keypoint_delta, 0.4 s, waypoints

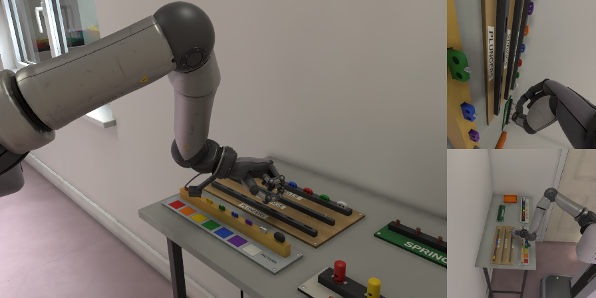R 88 422 762, 60 61 -52, 70 -9 70, 0, tips 14 34 91, 16 44 92, 6 36 57, -8 35 50. Base. Camera 1265, -2 38 93, 100 5 0

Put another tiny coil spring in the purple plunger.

R429521462538473516532473520t501503498i500498499m500500500r500500500 B500500500
